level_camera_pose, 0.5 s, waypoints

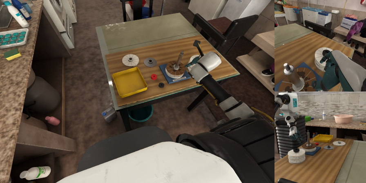R 346 543 537, -30 87 40, 79 0 61, 41, tips 15 8 124, 15 85 126, 7 43 74, -10 41 66, -22 40 59. Base. Camera 670, 0 86 51, 100 0 0
R586636384470587540579500561041t500500500i500500500m500500500r500500500l500500500 B500500500

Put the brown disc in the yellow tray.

R569646388470587540579500561041t500499500r500499500l501499501
